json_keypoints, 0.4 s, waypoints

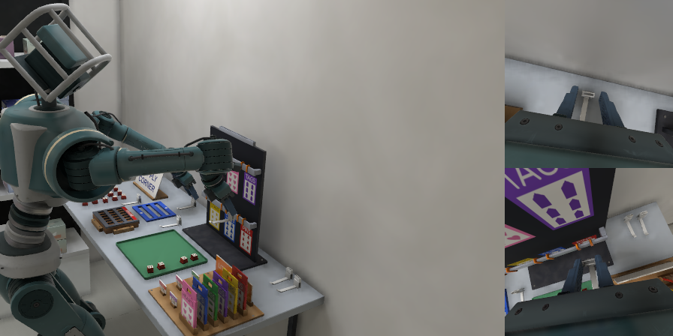R 539 -139 193, 50 -5 -86, -11 -99 -1, 24. L 656 322 48, 50 1 -87, 1 -100 0, 40. Base. Camera -289 -1354 866, 56 76 -34, 82 -57 7
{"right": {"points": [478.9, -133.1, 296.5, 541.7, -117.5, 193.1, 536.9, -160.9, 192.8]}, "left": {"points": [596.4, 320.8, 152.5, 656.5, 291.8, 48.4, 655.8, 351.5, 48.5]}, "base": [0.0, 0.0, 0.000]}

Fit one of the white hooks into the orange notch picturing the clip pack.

{"right": {"points": [493.7, -58.2, 331.2, 554.6, -38.3, 228.1, 554.6, -75.3, 227.6]}, "left": {"points": [596.6, 321.0, 152.9, 656.7, 292.1, 48.7, 656.0, 351.8, 48.9]}, "base": [0.1, 0.0, 0.000]}
